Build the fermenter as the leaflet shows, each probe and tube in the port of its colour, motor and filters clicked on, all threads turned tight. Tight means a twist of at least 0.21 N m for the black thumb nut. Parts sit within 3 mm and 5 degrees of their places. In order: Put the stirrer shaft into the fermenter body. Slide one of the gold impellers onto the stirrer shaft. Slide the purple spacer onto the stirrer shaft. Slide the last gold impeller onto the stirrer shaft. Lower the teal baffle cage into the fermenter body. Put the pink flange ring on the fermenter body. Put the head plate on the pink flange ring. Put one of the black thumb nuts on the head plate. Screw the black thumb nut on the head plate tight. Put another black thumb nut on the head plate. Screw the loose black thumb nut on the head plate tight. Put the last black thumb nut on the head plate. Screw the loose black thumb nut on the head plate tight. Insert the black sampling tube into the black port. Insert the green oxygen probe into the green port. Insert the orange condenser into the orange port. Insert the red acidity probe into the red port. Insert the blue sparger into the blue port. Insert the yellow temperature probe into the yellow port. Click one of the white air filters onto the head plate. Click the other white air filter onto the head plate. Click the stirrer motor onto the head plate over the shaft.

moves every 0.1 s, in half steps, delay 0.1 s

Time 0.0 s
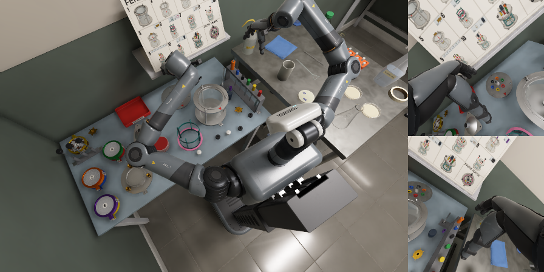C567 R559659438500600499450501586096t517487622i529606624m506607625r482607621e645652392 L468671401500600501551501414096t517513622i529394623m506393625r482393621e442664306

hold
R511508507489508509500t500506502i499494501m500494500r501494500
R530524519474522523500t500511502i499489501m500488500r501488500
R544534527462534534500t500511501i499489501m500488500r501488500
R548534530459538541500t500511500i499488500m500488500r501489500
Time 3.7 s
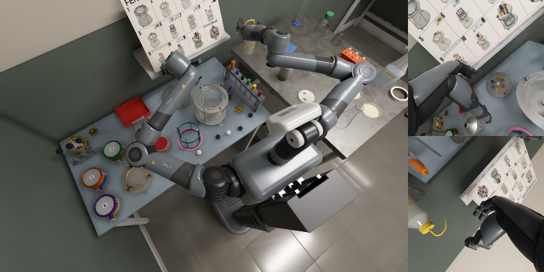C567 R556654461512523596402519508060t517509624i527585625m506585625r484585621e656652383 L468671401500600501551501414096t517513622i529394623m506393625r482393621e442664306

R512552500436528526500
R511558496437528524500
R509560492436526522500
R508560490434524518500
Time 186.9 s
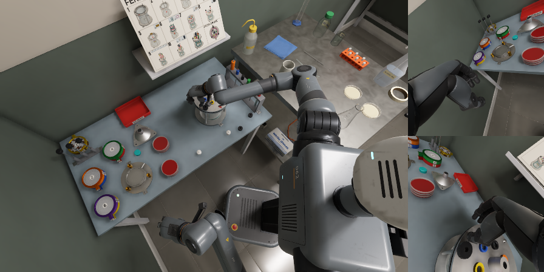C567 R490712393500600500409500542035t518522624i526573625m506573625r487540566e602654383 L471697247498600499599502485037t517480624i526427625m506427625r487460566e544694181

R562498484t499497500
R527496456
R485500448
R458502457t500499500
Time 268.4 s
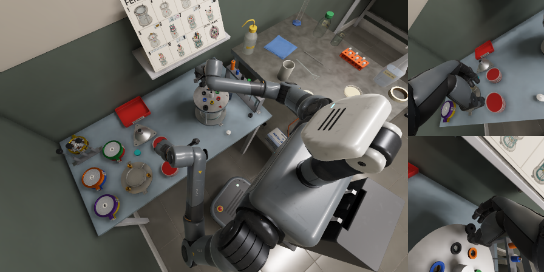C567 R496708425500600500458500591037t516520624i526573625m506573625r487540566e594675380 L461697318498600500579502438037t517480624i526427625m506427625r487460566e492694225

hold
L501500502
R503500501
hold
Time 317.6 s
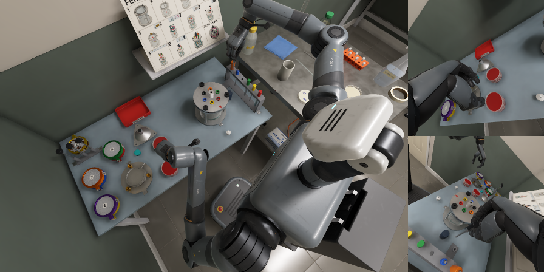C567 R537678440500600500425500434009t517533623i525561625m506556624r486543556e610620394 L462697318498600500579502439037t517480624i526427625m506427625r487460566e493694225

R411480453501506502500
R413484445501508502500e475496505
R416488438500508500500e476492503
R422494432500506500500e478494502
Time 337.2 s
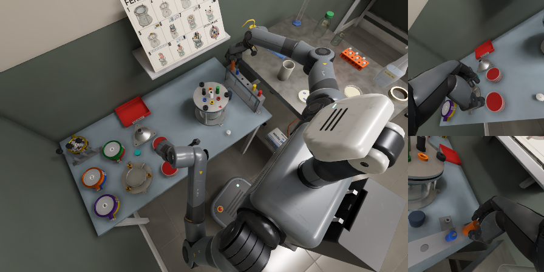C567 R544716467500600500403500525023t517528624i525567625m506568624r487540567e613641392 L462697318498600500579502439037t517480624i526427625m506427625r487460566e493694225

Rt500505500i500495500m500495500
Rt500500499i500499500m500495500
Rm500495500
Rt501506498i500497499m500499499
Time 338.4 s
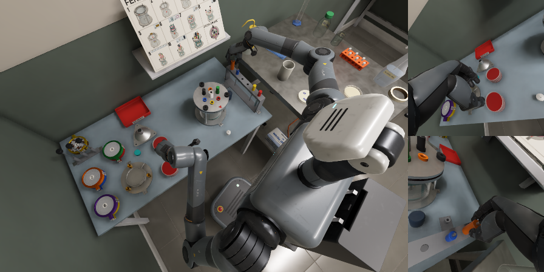C567 R544716467500600500403500525016t516531624i525565625m506562624r487540562e613641392 L462697318498600500579502439037t517480624i526427625m506427625r487460566e493694225

R499452498
R498454485r500501497
R494468466t502512496i499492497m500495498
R487476440500494500500t502514496i499491497m500494498
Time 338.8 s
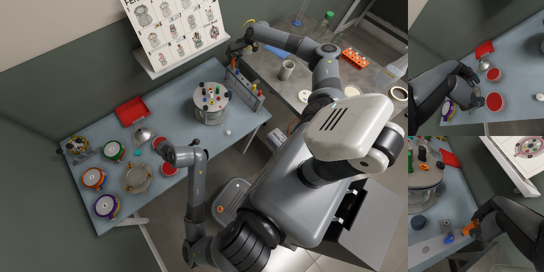C567 R544708465500600500403500525016t516532624i525565625m506563624r487541558e616637392 L462697318498600500579502439037t517480624i526427625m506427625r487460566e493694225

R479476417500488500500t502516495i499490497r500501499e541452487
R467468410500480500500m500493497
R456458410498472501500r500502499
R444450417498470501500
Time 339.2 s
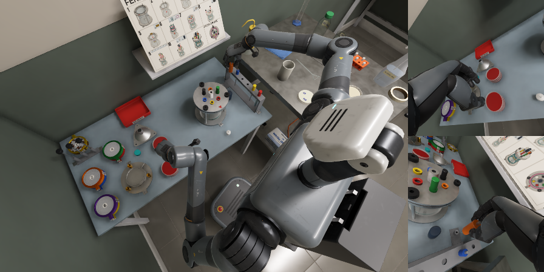C567 R538701447500600501401500514015t516532624i525564625m506562624r487542557e624628389 L462697318498600500579502439037t517480624i526427625m506427625r487460566e493694225

R436448429500468500500
R426452435500466500500
R421460433500466500500
R421476431499468498500e455522518
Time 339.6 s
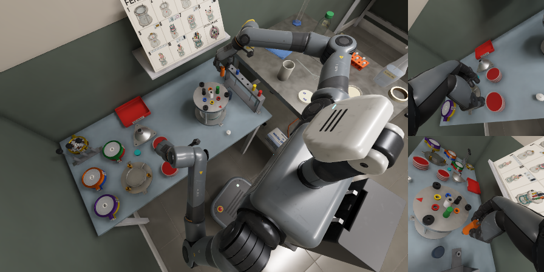C567 R523691431500600501401500489015t516532624i525564625m506562624r486543556e622627390 L462697318498600500579502439037t517480624i526427625m506427625r487460566e493694225

R425492433498468501500e447526517
R447516450498474501500e456530512
R474532471500482500500e475526505
R490526487t502514496i499491497m500495498e488514503
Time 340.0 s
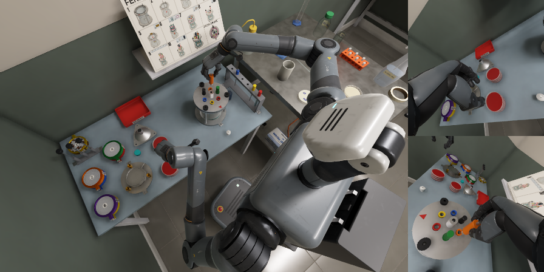C567 R509692419500600500405500468015t516532624i525564625m506562624r486543556e612633393 L461697318498600500579502439037t517480624i526427625m506427625r487460566e493693225

Rt502511497i499492498m500496499
hold
hold
hold
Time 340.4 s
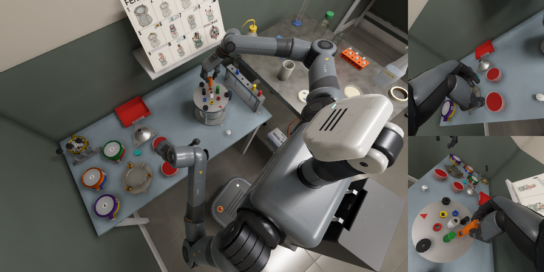C567 R509694418500600500406500466015t516531624i525565625m506562624r486543556e611634394 L462697318498600500579502439037t517480624i526427625m506427625r487460566e493694225

hold
hold
R504508502497498502500
R505518504495498503500
R502524503t502513497m500495498
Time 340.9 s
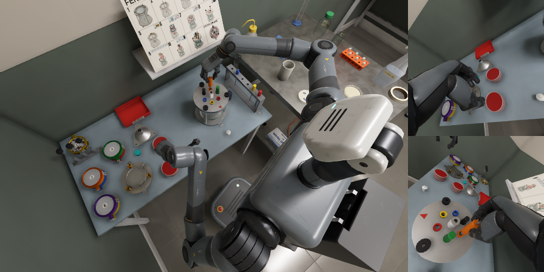C567 R509694418500600499406499466015t516531624i525565625m506562624r486543556e611635394 L462697318498600500579502439037t517480624i526427625m506427625r487460566e493694225

R500526500
R499530498i499491497
R500530500
R500518500
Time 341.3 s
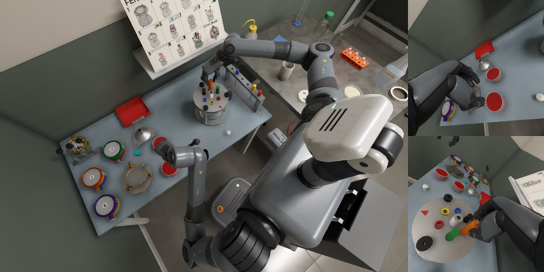C567 R509700418499600498406498465015t516531624i525565625m506562624r486543556e610638393 L462697318498600500579502439037t517480624i526427625m506427625r487460566e493694225

hold
Rt502514496
hold
Rt501511497i499493498m500496498
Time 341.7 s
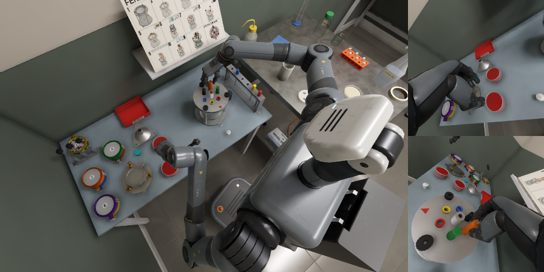C567 R509703418499600498406498465015t516531624i525564625m506562624r486543556e610639393 L462697318498600500579502439037t517480624i526427625m506427625r487460566e493694225

Rt500504499i500498499m500499499
Rt500499500i500501500m500501500
Rt500498500i500501500m500501500
Rt500498500i500502500m500502500
Rt500498500i500502500m500503500
Rt501494500i501506500m500506500r500499502
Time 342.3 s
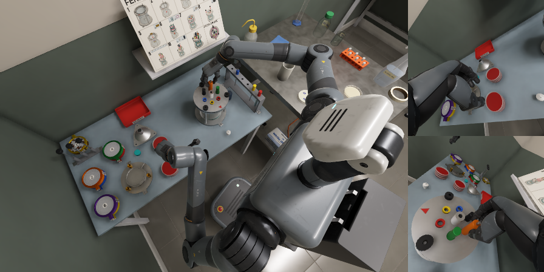C567 R509703418499600498406498465019t516529624i525566625m506564624r486543556e610639393 L462697318498600500579502439037t517480624i526427625m506427625r487460566e493694225

Rm500506500r500498505
Ri500502500r500497506
Rr500498507
R500500500r500499505
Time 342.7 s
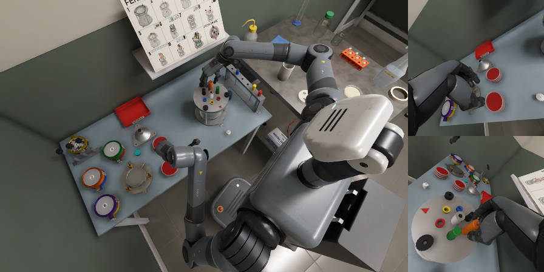C567 R509703418499600498406498465031t517524624i526571625m506570624r487541560e610639393 L462697318498600500579502439037t517480624i526427625m506427625r487460566e493694225

Rr500500504
hold
hold
R500474500i500501500r500500501
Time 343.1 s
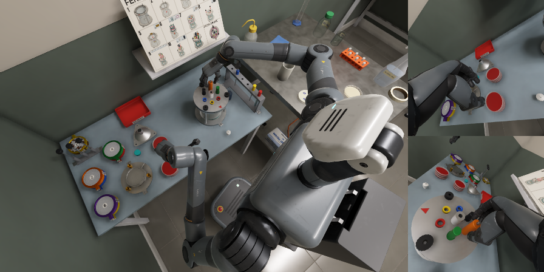C567 R509703418499600498406498465031t517523624i526570625m506571624r487540566e610639393 L462697318498600500579502439037t517480624i526427625m506427625r487460566e493694225

R502446499
R506434499500496500500
R515440498500492500500
R545458497500484500500
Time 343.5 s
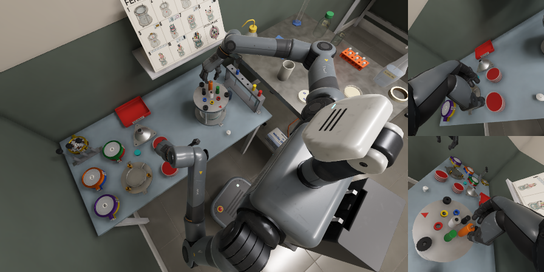C567 R510694418499600498407498464031t517523624i526571625m506571624r487540567e611635393 L462697318498600500579502439037t517480624i526427625m506427625r487460566e493694225

R578478498501476497500
R598498500501474497500e553460483 Le498500501
R607510499500472500500
R607522499500472500500
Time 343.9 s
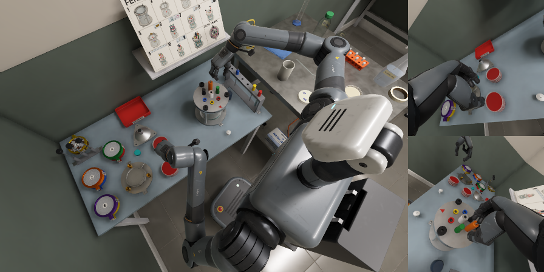C567 R524688418500600499413499450031t517523624i526571625m506571624r487540567e620628391 L462697318498600500579502439037t517480624i526427625m506427625r487460566e493694225

R605530500499474498500
R600538501499474498500
R600544501502472499500
R599550499502472499500
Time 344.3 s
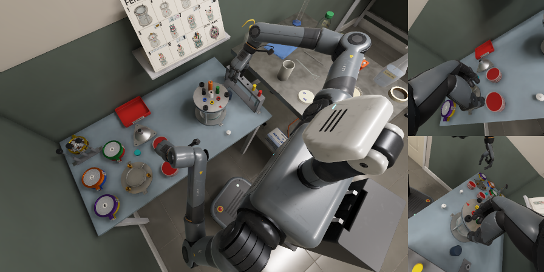C567 R547693418499600499425499434031t517523624i526571625m506571624r487540567e630621386 L462697318498600500579502439037t517480624i526427625m506427625r487460566e493694225

R598552497501474497500
R592556494499474498500
R583556490500474500500
R568548490502478499500
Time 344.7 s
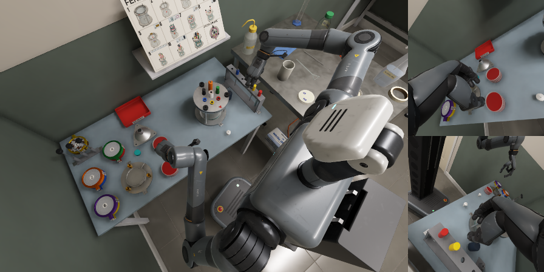C567 R566703417500600500438500422031t517523624i526571625m506571624r487540567e633617383 L462697318498600500579502439037t517480624i526427625m506427625r487460566e493694225

R552536490501484497500
R526518494499490498500
R505504497500496500500
hold
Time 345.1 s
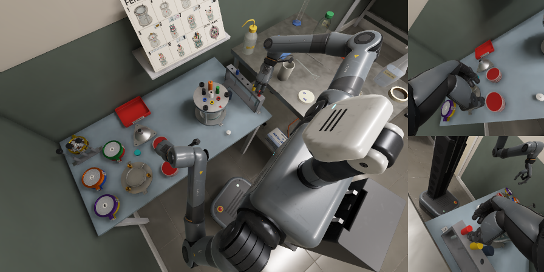C567 R579713415500600500451500413031t517523624i526571625m506571624r487540567e635617382 L462697318498600500579502439037t517480624i526427625m506427625r487460566e493694225

hold
hold
R500514500
R500530500
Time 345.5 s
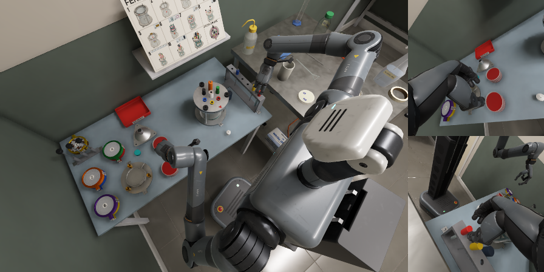C567 R579713415500600500451500413031t517523624i526571625m506571624r487540567e635617382 L462697318498600500579502439037t517480624i526427625m506427625r487460566e493694225

R500536500
R500532500
R500518500
R500506500
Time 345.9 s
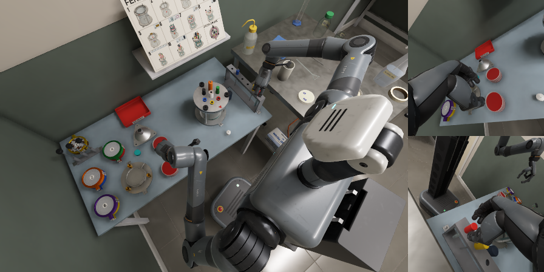C567 R579719415500600500451500413031t517523624i526571625m506571624r487540567e634623383 L462697318498600500579502439037t517480624i526427625m506427625r487460566e493694225

hold
Rt500505500i500496500m500498501
Rt500507500i499494500m500496501
Rm500495500
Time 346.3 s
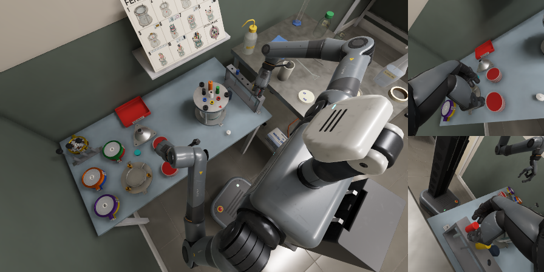C567 R579720415500600500451500413030t517524624i526571625m506570624r487540567e634623383 L462697318498600500579502439037t517480624i526427625m506427625r487460566e493694225

Rt500506500i499494500m500494500
Rt500506500i499494500m500494500
Rt500506500i499494500m500494500
Rt500501499i500498499m500494499
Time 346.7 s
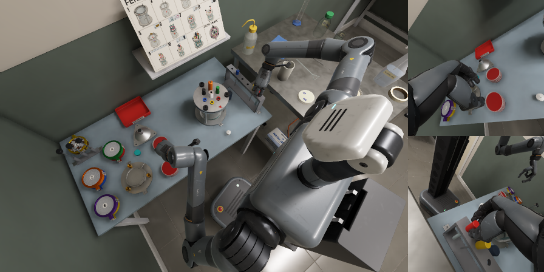C567 R579720415500600500451500413018t517530624i525564625m506565625r487540567e634623383 L462697318498600500579502439037t517480624i526427625m506427625r487460566e493694225

Ri500499499m500494499
Rm500494500
hold
Rt500501500m500495500
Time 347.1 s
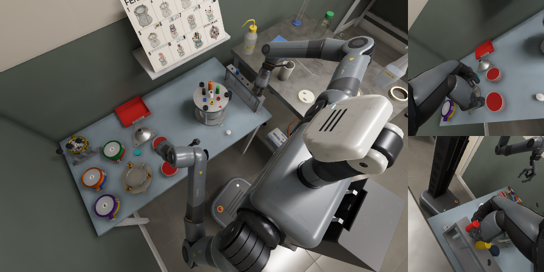C567 R579720415500600500451500413012t517531624i525563625m506557625r487540567e634623383 L462697318498600500579502439037t517480624i526427625m506427625r487460566e493694225

Rt501506498i500497499m500499498r500500499
Rt501512496i500494498m500497497r500500497
Rt501513497
Rt501510497m500498499r500500497
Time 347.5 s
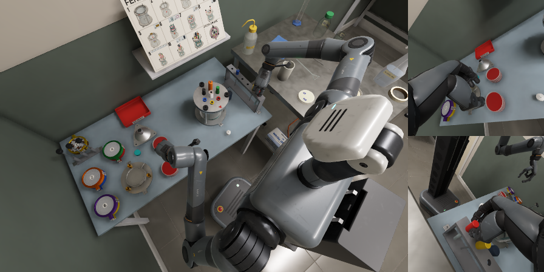C567 R579720415500600500451500413009t517533623i525562625m506554623r487540566e634623383 L462697318498600500579502439037t517480624i526427625m506427625r487460566e493694225

Rt501509498i499493498r500500497
Rr500500497
Rr500500497
hold
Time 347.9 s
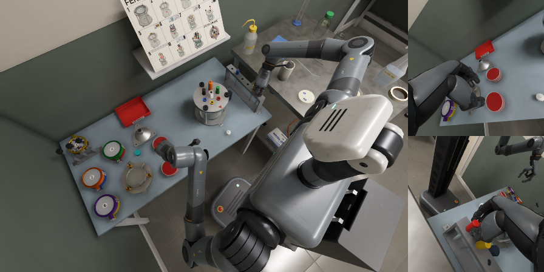C567 R579720415500600500451500413008t516534623i525563625m506554623r487540562e634623383 L462697318498600500579502439037t517480624i526427625m506427625r487460566e493694225

R500496500r500500497
R500474500
R501448497
R501432497i499492498r500501498
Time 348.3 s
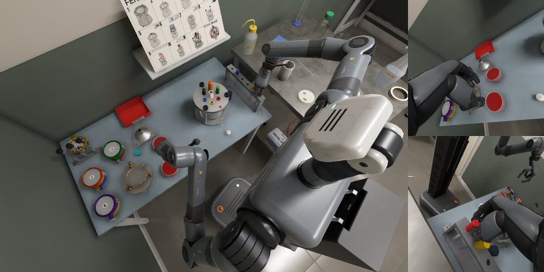C567 R579718415500600500451500413008t516534623i525563625m506554623r487540559e635622383 L462697318498600500579502439037t517480624i526427625m506427625r487460566e493694225

R499426498
R500426500
R501428502t502511497i499491498r500502499
R500432500t502513496i499490497m500497499
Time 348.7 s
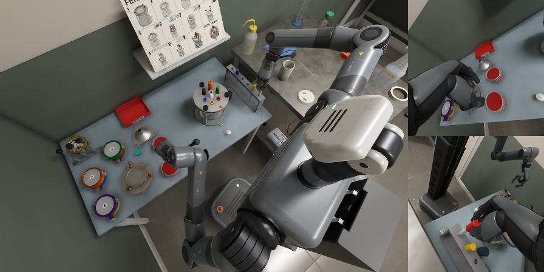C567 R579705415500600500451500413008t516534623i525563625m506554623r487541557e635610380 L462697318498600500579502439037t517480624i526427625m506427625r487460566e493694225

R497434499t503514496
R484434496500502500500
R466436490500504500500t503515495i499489496m500497499
R445438482499506498500
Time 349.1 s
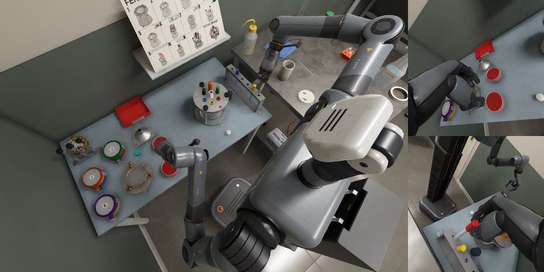C567 R578688415500600500450500413007t516534623i525563625m506553623r486543556e634601376 L462697318498600500579502439037t517480624i526427625m506427625r487460566e493694225

R426438477500508500500
R413448475500508500500t502509497i499491497m500500501
R407456474498508501500
R404466476498508501500t502510497i499490497m500499500
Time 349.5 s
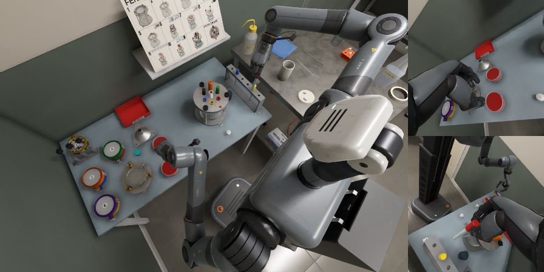C567 R562675410501600501446501416007t517534623i525563625m506553623r486543556e634601377 L462697318498600500579502439037t517480624i526427625m506427625r487460566e493694225

R402476480500508500500e476574542
R398486482501508502500
R395494481501508502500t502512496i499489497m500499499
R398508482498508501500t502514496m500498499
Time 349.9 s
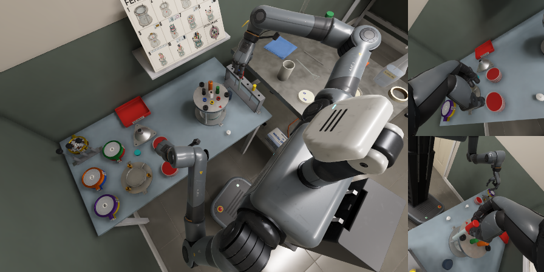C567 R541669405500600500441500419007t517534623i525563625m506552624r486543556e629617386 L462697318498600500579502439037t517480624i526427625m506427625r487460566e493694225

R406520486499508503500t502515496
R435534492501508502500i499488496
R467540496
R490528499
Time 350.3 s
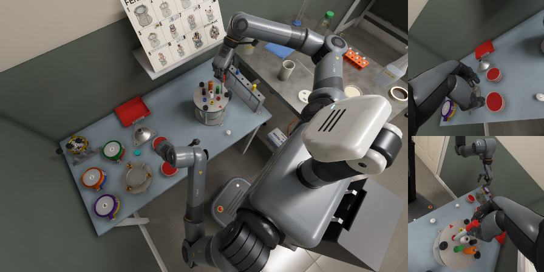C567 R521673402501600500437500423007t516535623i525563625m506553624r486543556e616630392 L461697318498600500579502439037t517480624i526427625m506427625r487460566e493694225

hold
R502500499
hold
hold
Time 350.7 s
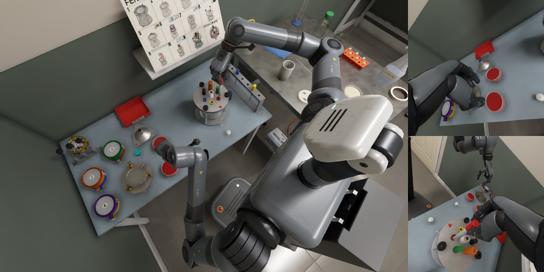C567 R520676402500600500436500423007t516535623i525563625m506553624r486543556e615632393 L462697318498600500579502439037t517480624i526427625m506427625r487460566e493694225

hold
hold
R501510506492500502500
R500518512484500505500
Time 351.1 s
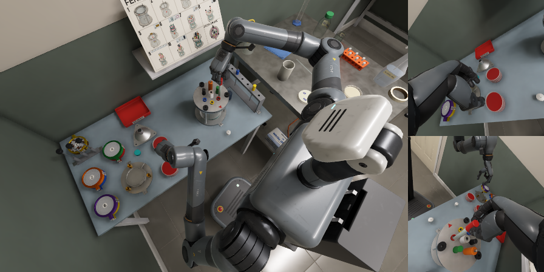C567 R520676402500600500436500423007t516535623i525563625m506553624r486543556e615632393 L462697318498600500579502439037t517480624i526427625m506427625r487460566e493694225

R498522508
R498522504
R500514500
hold
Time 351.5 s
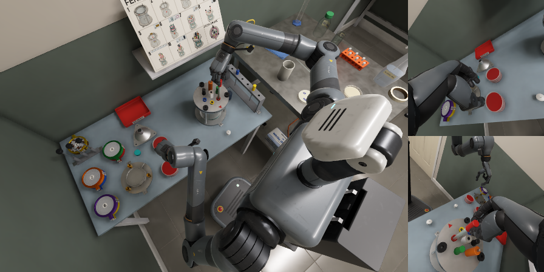C567 R519681404498600493436493423007t516535623i525563625m506553624r486543556e614635393 L462697318498600500579502439037t517480624i526427625m506427625r487460566e493694225

hold
hold
R500500500
hold
Rt504514495i499487495
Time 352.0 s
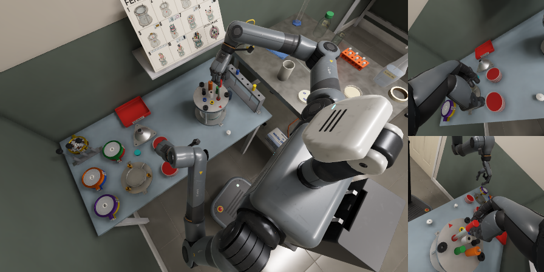C567 R519681404498600493436493423007t516535623i525563625m506553624r486543556e614635393 L462697318498600500579502439037t517480624i526427625m506427625r487460566e493694225

hold
hold
R500526500t502510497i499489497m500501501
R500556500
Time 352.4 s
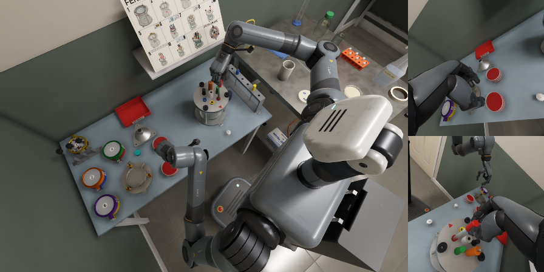C567 R519681403498600493436493423007t517534623i525563625m506552624r486543556e614635393 L462697318498600500579502439037t517480624i526427625m506427625r487460566e493694225

R500576500e496524498
R498582501e493528497
R500572500t502511497e493528497
R501556497t503513496i499488496m500499499e498520497
